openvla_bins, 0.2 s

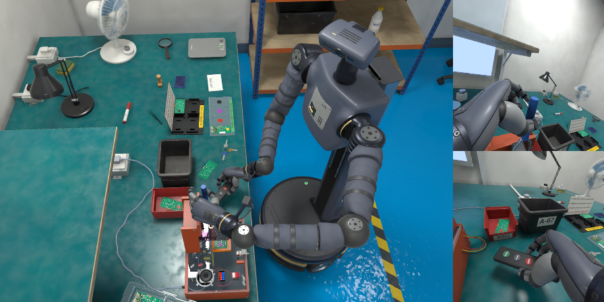R -10 163 1693, -37 79 50, -80 -54 26, 20, tips 16 22 124, 16 69 125, 6 45 63, -10 43 56, -22 42 51. L -84 130 1284, -23 -42 88, 92 20 34, 23, tips 18 -21 124, 15 -76 125, 7 -43 74, -10 -40 66, -22 -39 60. Base. Camera 1542, 0 -59 -81

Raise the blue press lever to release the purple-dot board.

123 137 139 116 138 136 13 128 128 128 128 128 128 128 128 128 128 128 128 128 128 128 117 130 129 128 134 123 55 127 129 128 128 128 128 128 128 128 128 128 128 128 128 128 128 128 128
